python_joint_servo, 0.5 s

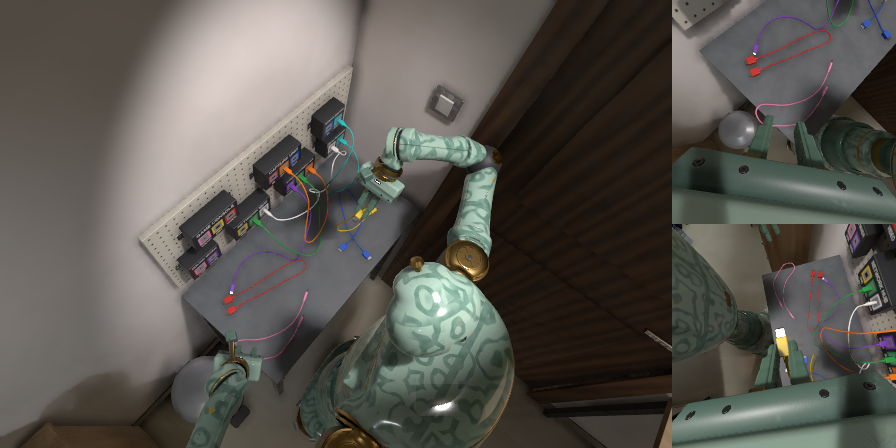R joints 94 78 -60 128 157 -105 2, 329 -242 1208, 3 50 -87, 100 -5 0, 14. L joints 99 69 -114 135 85 -52 24, 370 188 992, 24 -44 -87, -87 -50 1, 30. Torso joints 378. Base. Camera 170 260 2103, 19 -42 -89, -80 -58 11
right.servo_j([1.640, 1.354, -1.054, 2.230, 2.740, -1.827, 0.039])
right.gripper.move(0.014)
left.servo_j([1.728, 1.204, -1.991, 2.359, 1.492, -0.915, 0.417])
left.gripper.move(0.030)
torso.move(0.378)
base.move(0.000, 0.000, 0.000)

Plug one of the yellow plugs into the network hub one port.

right.servo_j([1.959, 1.267, -1.006, 2.109, 2.644, -1.919, 0.808])
right.gripper.move(0.000)
